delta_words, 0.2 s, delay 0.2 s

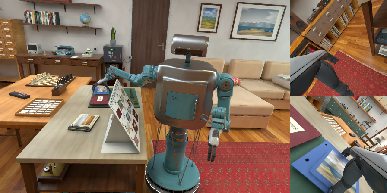R -363 573 1577, -1 100 0, -99 -1 -16, 96, tips 15 -28 113, 21 121 114, 4 122 114. L 399 629 843, 4 99 16, 26 -17 95, 96, tips 15 12 123, 21 -106 124, 4 -106 125. Base. Camera 1388, 2 36 93, 100 -6 0

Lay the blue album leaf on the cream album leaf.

R down 2 tipaway 0t500501502i500499501m500498501 L right 0 B500500500
